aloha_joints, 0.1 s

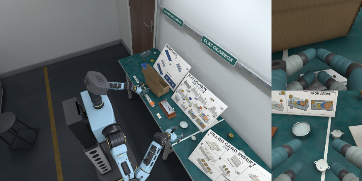R joints -9 51 8 135 39 -64 112, 498 -289 155, 79 14 -60, 17 -98 0, 39, tips 19 -28 131, 19 28 131, -19 28 131, -19 -28 131. L joints -4 49 -19 122 16 -47 126, 520 243 40, 80 -15 -59, -18 -98 0, 0, tips 19 6 131, 19 -8 131, -19 -9 131, -19 8 131. Torso joints 663. Base. Camera 52 -655 1259, 24 60 -76, 91 -42 -4
[-0.067, 0.855, -0.329, 2.132, 0.277, -0.827, 2.191, 0.00, 0.019, 0.006, 0.131, 0.019, -0.008, 0.131, -0.019, -0.009, 0.131, -0.019, 0.008, 0.131, -0.165, 0.883, 0.142, 2.359, 0.680, -1.122, 1.961, 0.35, 0.019, -0.028, 0.131, 0.019, 0.028, 0.131, -0.019, 0.028, 0.131, -0.019, -0.028, 0.131, 0.663, 0.000, 0.000, 0.000]

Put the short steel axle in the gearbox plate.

[-0.067, 0.855, -0.329, 2.132, 0.276, -0.827, 2.191, 0.00, 0.019, 0.005, 0.130, 0.019, -0.005, 0.130, -0.019, -0.007, 0.131, -0.019, 0.007, 0.130, -0.164, 0.883, 0.142, 2.359, 0.680, -1.122, 1.961, 0.35, 0.019, -0.028, 0.131, 0.019, 0.028, 0.131, -0.019, 0.028, 0.131, -0.019, -0.028, 0.131, 0.663, 0.000, 0.000, 0.000]
